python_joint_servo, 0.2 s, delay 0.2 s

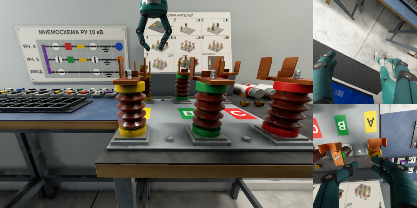R joints 123 63 -74 71 -78 104 157, 595 -247 211, -1 -1 -100, 50 86 -1, 29, tips 0 -23 145, 12 22 146, -12 23 147. L joints 133 92 -77 84 -71 115 -64, 477 407 298, -1 0 -100, 0 -100 0, 126, tips 0 75 145, 12 -74 147, -12 -74 147. Torso joints 392. Base. Camera 179 -41 142, 85 -44 -29, -46 -89 0
right.servo_j([2.145, 1.103, -1.295, 1.236, -1.366, 1.820, 2.739])
right.gripper.move(0.029)
right.move_thumb(0.000, -0.023, 0.145)
right.move_index(0.012, 0.022, 0.146)
right.move_middle(-0.012, 0.023, 0.147)
left.servo_j([2.313, 1.597, -1.341, 1.472, -1.246, 2.011, -1.112])
left.gripper.move(0.126)
left.move_thumb(0.000, 0.075, 0.145)
left.move_index(0.012, -0.074, 0.147)
left.move_middle(-0.012, -0.074, 0.147)
torso.move(0.392)
base.move(0.000, 0.000, 0.000)

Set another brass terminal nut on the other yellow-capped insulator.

right.servo_j([2.144, 1.105, -1.294, 1.236, -1.366, 1.820, 2.738])
right.gripper.move(0.028)
right.move_middle(-0.012, 0.022, 0.146)
left.servo_j([2.314, 1.597, -1.341, 1.473, -1.246, 2.012, -1.111])
base.move(0.000, -0.052, -0.099)
